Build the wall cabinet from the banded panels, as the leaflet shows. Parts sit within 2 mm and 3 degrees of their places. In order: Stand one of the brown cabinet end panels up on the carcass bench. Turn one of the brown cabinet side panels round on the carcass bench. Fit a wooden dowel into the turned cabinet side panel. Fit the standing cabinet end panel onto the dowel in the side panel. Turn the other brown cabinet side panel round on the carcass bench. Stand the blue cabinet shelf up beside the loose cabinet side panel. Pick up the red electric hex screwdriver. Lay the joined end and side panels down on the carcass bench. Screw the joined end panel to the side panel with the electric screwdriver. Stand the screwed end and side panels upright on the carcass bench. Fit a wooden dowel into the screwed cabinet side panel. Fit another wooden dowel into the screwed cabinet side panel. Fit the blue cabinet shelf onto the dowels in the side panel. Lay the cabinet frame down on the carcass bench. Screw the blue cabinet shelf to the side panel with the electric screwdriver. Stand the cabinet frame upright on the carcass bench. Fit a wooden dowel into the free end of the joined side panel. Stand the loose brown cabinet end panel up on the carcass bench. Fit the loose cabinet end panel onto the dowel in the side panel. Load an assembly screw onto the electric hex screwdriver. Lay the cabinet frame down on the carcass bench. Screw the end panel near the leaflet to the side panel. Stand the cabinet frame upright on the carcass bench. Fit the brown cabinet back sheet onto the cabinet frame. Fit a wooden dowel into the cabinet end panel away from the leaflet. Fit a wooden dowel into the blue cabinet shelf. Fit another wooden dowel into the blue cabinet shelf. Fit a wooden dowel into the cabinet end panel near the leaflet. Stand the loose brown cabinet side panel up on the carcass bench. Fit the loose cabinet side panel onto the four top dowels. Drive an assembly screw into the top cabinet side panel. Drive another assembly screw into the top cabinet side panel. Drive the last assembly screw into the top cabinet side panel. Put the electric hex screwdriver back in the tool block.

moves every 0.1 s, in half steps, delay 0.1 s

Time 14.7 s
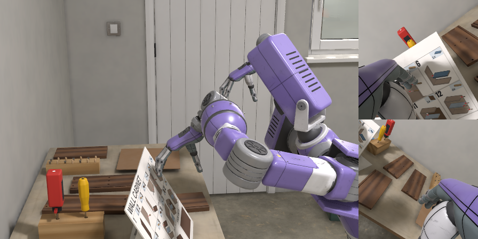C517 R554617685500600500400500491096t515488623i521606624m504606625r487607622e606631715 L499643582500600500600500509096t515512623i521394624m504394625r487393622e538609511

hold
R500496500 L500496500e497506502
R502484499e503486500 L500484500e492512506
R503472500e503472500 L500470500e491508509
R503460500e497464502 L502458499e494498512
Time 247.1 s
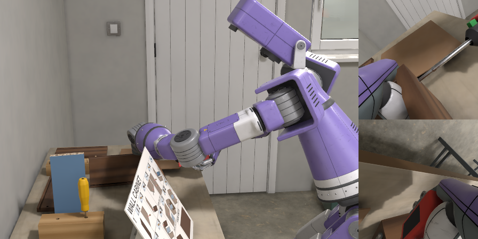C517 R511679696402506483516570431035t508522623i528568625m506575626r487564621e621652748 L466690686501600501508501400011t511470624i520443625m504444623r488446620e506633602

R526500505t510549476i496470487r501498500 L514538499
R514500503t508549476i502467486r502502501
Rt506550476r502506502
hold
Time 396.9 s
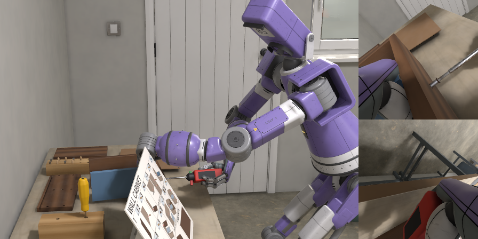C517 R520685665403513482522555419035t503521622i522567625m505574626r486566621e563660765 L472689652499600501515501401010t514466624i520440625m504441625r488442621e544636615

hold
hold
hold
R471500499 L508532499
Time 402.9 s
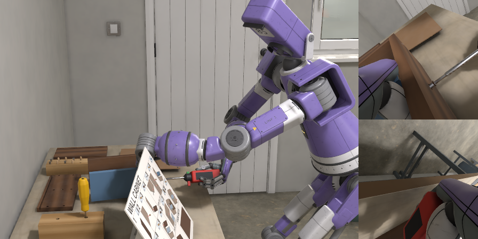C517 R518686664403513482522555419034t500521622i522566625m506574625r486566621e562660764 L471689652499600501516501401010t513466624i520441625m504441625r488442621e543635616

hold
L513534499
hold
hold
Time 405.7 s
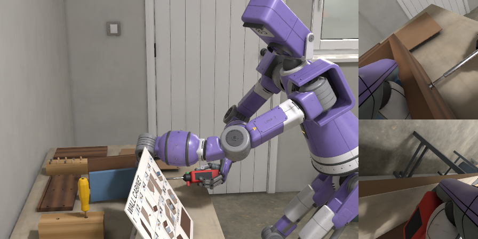C517 R517686664403514482523555420034t500521622i522566625m506574626r486566621e561659764 L471689652500600501516501401010t513466624i520441625m504441625r488442621e543635616

hold
hold
hold
R472500497
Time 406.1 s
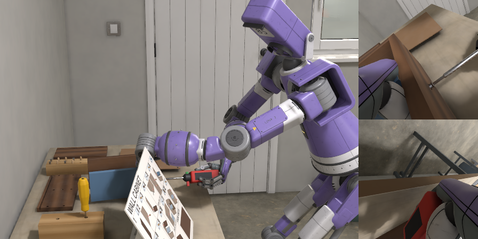C517 R517686664403513482523555420034t500521622i522566625m506574626r486566621e561659764 L471689652500600501516501401010t513466624i520441625m504441625r488442621e543635616

L513534502
hold
hold
R473500500
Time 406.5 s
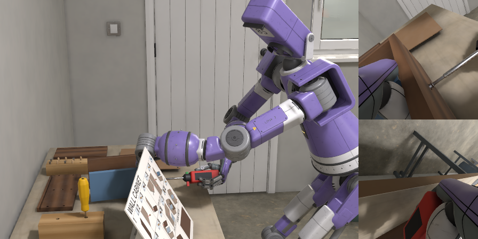C517 R517686664403513482522555419034t500521622i522566625m506574626r486566621e561660764 L471689652500600501516501401010t513466624i520441625m504441625r488442621e543635616

hold
hold
hold
hold
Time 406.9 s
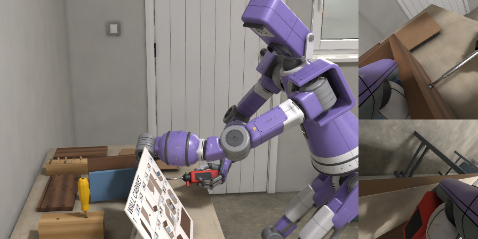C517 R517686664403514482522555420034t500521622i522566625m506574626r486566621e561659764 L471689652500600501516501401010t513466624i520441625m504441625r488442621e543635616

hold
R473502500
hold
hold
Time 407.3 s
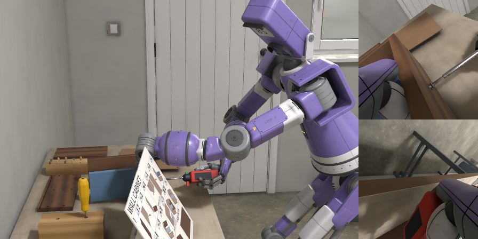C517 R517686664403514482523555419034t500521622i522566625m506574626r486566621e561659764 L471689652500600501516501401010t513466624i520441625m504441625r488442621e543635616

hold
hold
hold
hold
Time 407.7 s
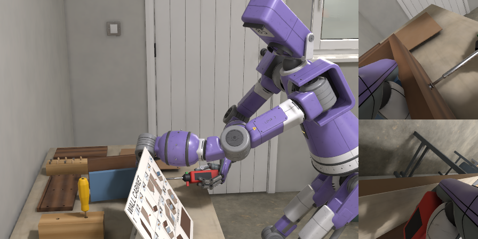C517 R517686664403514482523555420034t500521622i522566625m506574626r486566621e561659764 L471689652500600501516501401010t513466624i520441625m504441625r488442621e543635616

hold
R473500500
hold
R471500499
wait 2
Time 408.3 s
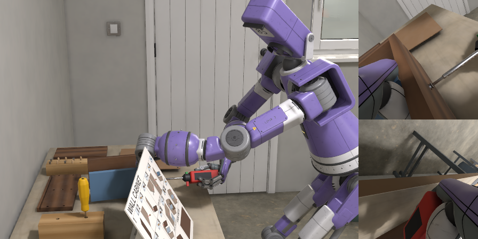C517 R517686664403513482523555419034t500521622i522566625m506574626r486566621e561659764 L471689652500600501516501401010t513466624i520441625m504441625r488442621e543635616

R474500498
hold
R472500497
hold
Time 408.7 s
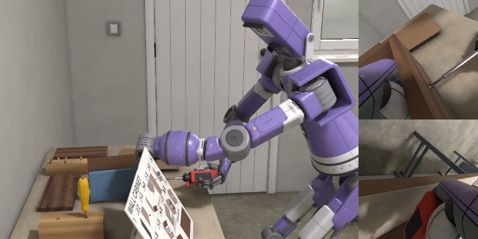C517 R517686664403513482523555420034t500521622i522566625m506574626r486566621e561659764 L471689652500600501516501401010t513466624i520441625m504441625r488442621e543635616

hold
hold
hold
hold
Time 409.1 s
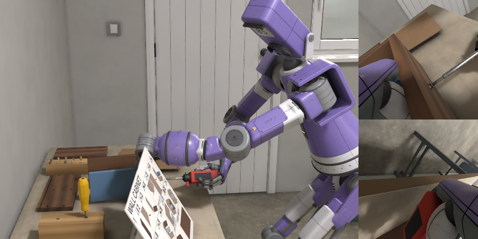C517 R517686664403513482522555420034t500521622i522566625m506574626r486566621e561660763 L471689652500600501516501401010t513466624i520441625m504441625r488442621e543635616

R473500500
hold
hold
hold
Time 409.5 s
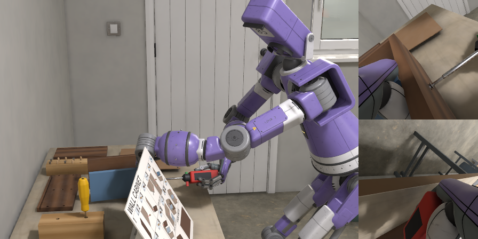C517 R516686664403514482523555420034t500521622i522566625m506574626r486566621e561659763 L471689652500600501516501401010t513466624i520441625m504441625r488442621e543635616

hold
R473500500
hold
hold
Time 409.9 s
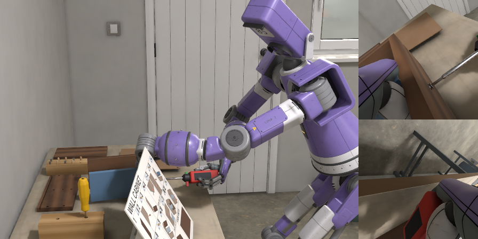C517 R516686664403514482522555419034t500521622i522566625m506574626r486566621e561659764 L471689652500600501516501401010t513466624i520441625m504441625r488442621e543635616

R471500499
hold
R473500500
hold
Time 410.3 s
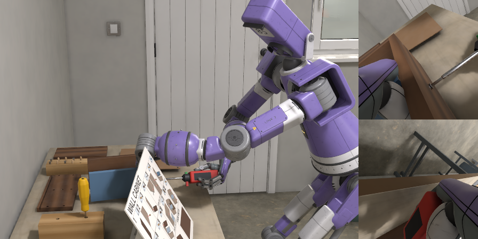C517 R516686664403514482523555420034t500521622i522566625m506574626r486566621e561659763 L471689652500600501516501401010t513466624i520441625m504441625r488442621e543635616

hold
R473500500
hold
hold
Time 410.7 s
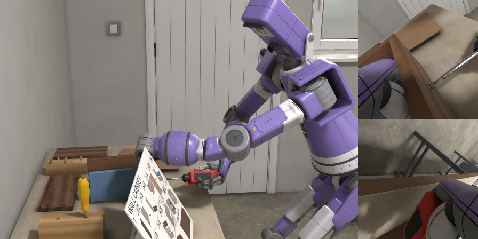C517 R516686664403513482522555420034t500521622i522566625m506574626r486566621e561659764 L471689652500600501516501401010t513466624i520441625m504441625r488442621e543635616

R471500499
hold
hold
R474500498
